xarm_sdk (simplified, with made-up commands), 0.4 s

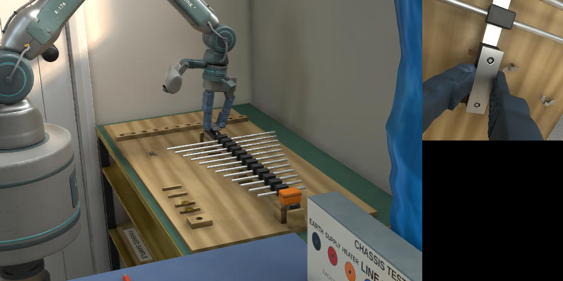R 553 89 93, -16 -2 -99, -98 -12 17, 22. Base. Camera 177 -1748 707, 19 92 -33, 97 -22 -5
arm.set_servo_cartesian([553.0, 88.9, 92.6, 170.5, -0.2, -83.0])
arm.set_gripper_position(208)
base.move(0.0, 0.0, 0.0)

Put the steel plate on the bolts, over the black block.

arm.set_servo_cartesian([552.5, 88.5, 79.8, 170.5, -0.2, -83.0])
arm.set_gripper_position(109)
base.move(0.1, 0.1, 0.0)
